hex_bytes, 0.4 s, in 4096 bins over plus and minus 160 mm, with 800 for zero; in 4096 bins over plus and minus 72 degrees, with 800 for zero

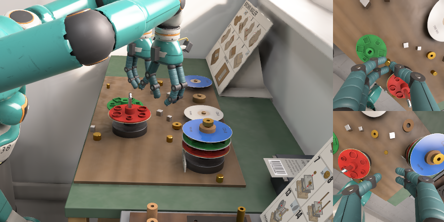R 14 408 955, 0 100 0, 72 0 -70, 30, tips 0 -24 145, 12 23 146, -12 23 146. L -58 459 1158, -1 100 4, 76 4 -65, 1, tips 0 9 146, 12 -12 148, -12 -6 146. Base. Camera 567, 2 43 90, 100 -5 0

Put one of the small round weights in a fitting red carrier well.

7FFA6281680C7FD8D0C3480080080080080080080080080051993173981780F800FFF800800800800800800800800800800800800
